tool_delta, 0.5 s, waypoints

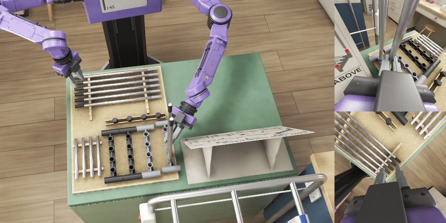R -343 1180 773, 17 98 -10, -50 0 -87, 30. L 17 1246 548, -50 46 -73, -83 0 56, 11. Base. Camera 1357, 1 88 47, 100 -1 0

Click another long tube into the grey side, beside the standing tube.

R502502502500500500500 L499499502499497500489 B500500500
